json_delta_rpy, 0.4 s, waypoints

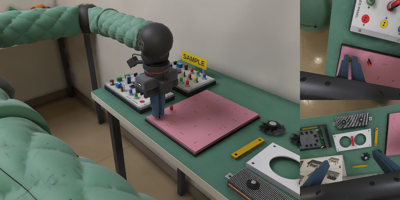R 559 -624 247, 0 0 -100, 0 100 0, 110. L 515 -217 20, 0 1 -100, 99 -10 0, 8. Base. Camera 47 -723 459, 57 65 -50, 73 -68 -5

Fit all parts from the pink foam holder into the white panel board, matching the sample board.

{"right": {"position": {"x": 0.2, "y": 0.2, "z": -0.1}}, "left": {"position": {"x": 0.6, "y": 0.0, "z": 16.2}, "grip": 0.00}, "base": {"forward": 0.0, "left": 0.1, "turn_left": 0.0}}
